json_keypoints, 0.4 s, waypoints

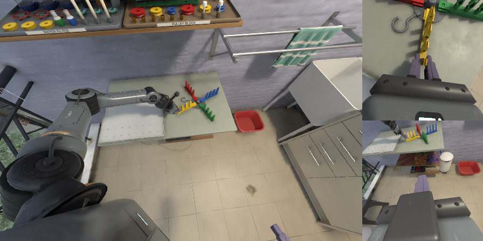R 310 -327 229, 49 76 -43, 84 -55 0, 0. L 563 358 52, 50 -17 -85, -34 -94 -1, 16. Base. Camera 209 40 804, 35 29 -89, 63 -77 0
{"right": {"points": [250.6, -417.4, 280.4, 301.4, -321.2, 228.8, 318.1, -332.1, 228.7]}, "left": {"points": [503.3, 377.9, 154.3, 557.3, 341.0, 52.1, 569.2, 374.6, 52.5]}, "base": [0.0, 0.0, 0.000]}

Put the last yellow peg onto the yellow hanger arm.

{"right": {"points": [250.2, -417.7, 280.7, 301.0, -321.5, 229.1, 317.7, -332.4, 229.0]}, "left": {"points": [503.6, 377.4, 146.1, 559.8, 348.4, 43.7, 566.6, 367.6, 44.0]}}
